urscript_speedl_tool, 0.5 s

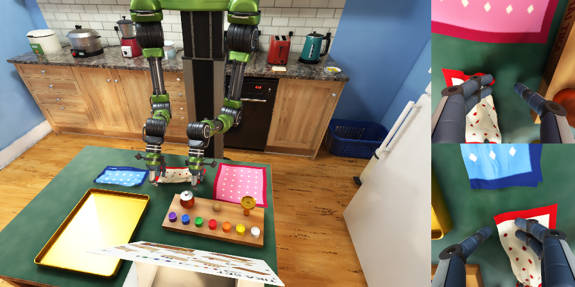R -255 708 626, -1 100 -3, 16 3 99, 39, tips 0 -29 146, 12 28 147, -12 28 147. L -82 708 600, -1 100 -3, -15 -3 -99, 36, tips 0 27 146, 12 -26 147, -12 -26 147. Base. Camera 1534, 0 63 78, 100 0 0

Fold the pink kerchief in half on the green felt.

speedl(in_tool([0.000, -0.002, -0.051, 0.05, 0.00, 0.02]), a=5) # right
rq_move(164) # right
set_thumb([0.000, -0.003, 0.000]) # right
set_index([0.000, 0.002, 0.000]) # right
set_middle([0.000, 0.002, 0.000]) # right
speedl(in_tool([0.000, -0.001, -0.053, -0.05, 0.00, 0.00]), a=5) # left
rq_move(170) # left
set_thumb([0.000, 0.002, 0.000]) # left
set_index([0.000, -0.002, 0.000]) # left
set_middle([0.000, -0.002, 0.001]) # left
set_base([0.000, 0.000, 0.000])
